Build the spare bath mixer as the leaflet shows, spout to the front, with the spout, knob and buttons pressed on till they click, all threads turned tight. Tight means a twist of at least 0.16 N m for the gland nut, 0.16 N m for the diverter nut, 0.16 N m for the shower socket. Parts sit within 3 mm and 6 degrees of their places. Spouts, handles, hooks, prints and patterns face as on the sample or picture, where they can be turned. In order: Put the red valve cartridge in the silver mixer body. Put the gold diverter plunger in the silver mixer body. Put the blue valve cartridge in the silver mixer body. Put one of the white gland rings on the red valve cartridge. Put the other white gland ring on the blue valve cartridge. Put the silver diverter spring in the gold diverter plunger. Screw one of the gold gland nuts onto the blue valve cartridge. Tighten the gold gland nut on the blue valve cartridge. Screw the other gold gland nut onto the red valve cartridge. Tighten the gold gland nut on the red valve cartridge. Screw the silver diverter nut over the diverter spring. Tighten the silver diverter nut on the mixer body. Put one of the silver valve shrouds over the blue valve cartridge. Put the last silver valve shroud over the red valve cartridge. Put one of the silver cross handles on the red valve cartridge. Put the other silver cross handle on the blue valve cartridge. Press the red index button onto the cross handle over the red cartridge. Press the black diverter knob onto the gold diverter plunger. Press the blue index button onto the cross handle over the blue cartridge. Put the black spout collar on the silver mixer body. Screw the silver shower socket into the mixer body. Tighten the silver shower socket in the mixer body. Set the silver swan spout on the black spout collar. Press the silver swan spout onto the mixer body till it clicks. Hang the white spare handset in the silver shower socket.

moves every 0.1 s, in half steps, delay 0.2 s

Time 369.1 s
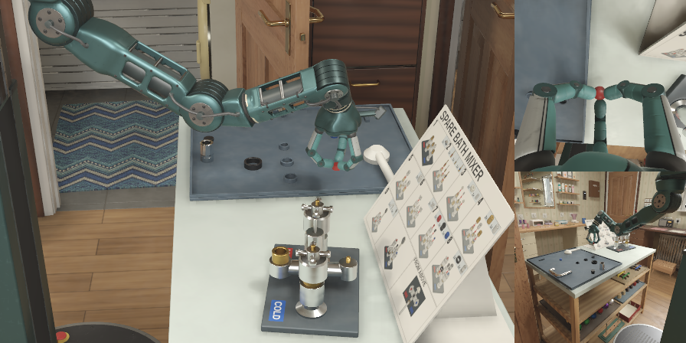C528 R540711649500600501465501406013t500484636i513507636m488507636e473674647

R477464397498510500500
R479462399500510500500
R479462397500510500500
R479464397500512502500t500505497i495495496m505496496
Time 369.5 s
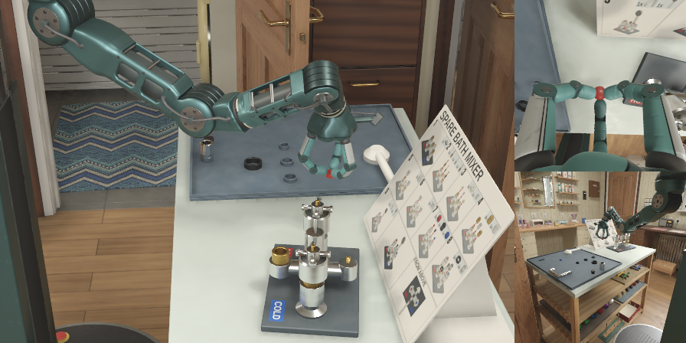C528 R536703627500600501458501409013t500484636i513507636m488507636e472670634

R481464399498512502500i495495496m505496496
R479462403498510500500i495495496m505496496
R477462409500510500500i495495496m505496496
R482466431500510500500i495495496m505496496
